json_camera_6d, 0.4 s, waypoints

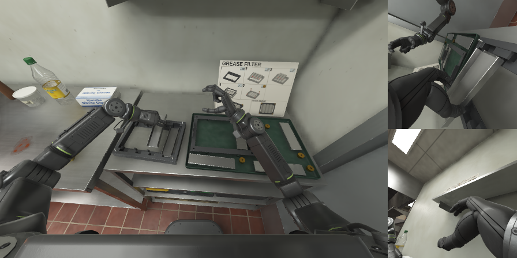R 43 -108 482, -94 -15 31, 0 -90 -43, 60, tips 13 3 105, 20 75 105, 6 76 105, -8 34 55, -18 33 50. L -173 -17 623, 14 25 96, -99 -5 16, 45, tips 13 -10 104, 20 -68 105, 5 -67 105, -8 -34 48, -18 -34 44. Base. Head 0 50. Camera 573, 0 -64 -77
{"right": {"position": [0.043, -0.108, 0.482], "rotation": [-0.343, 0.408, -0.846, 0.000, -0.901, -0.434], "gripper": 0.060, "thumb": [0.013, 0.003, 0.105], "index": [0.020, 0.075, 0.105], "middle": [0.006, 0.076, 0.105], "ring": [-0.008, 0.034, 0.055], "little": [-0.018, 0.033, 0.050]}, "left": {"position": [-0.173, -0.017, 0.623], "rotation": [-0.091, 0.968, -0.236, -0.986, -0.054, 0.161], "gripper": 0.045, "thumb": [0.013, -0.010, 0.104], "index": [0.020, -0.068, 0.105], "middle": [0.005, -0.067, 0.105], "ring": [-0.008, -0.034, 0.048], "little": [-0.018, -0.034, 0.044]}, "base": [0.000, 0.000, 0.000], "head": [0.000, 0.880]}

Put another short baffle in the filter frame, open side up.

{"right": {"position": [0.044, -0.108, 0.482], "rotation": [-0.347, 0.407, -0.845, -0.007, -0.902, -0.432], "gripper": 0.060, "thumb": [0.013, 0.003, 0.105], "index": [0.020, 0.075, 0.105], "middle": [0.005, 0.075, 0.105], "ring": [-0.008, 0.034, 0.055], "little": [-0.018, 0.033, 0.049]}, "left": {"position": [-0.181, 0.005, 0.647], "rotation": [-0.136, 0.964, -0.227, -0.988, -0.117, 0.097], "gripper": 0.030, "thumb": [0.014, -0.034, 0.099], "index": [0.019, -0.056, 0.104], "middle": [0.005, -0.055, 0.103], "ring": [-0.008, -0.034, 0.047], "little": [-0.018, -0.034, 0.044]}, "base": [0.000, 0.001, 0.000], "head": [0.001, 0.880]}
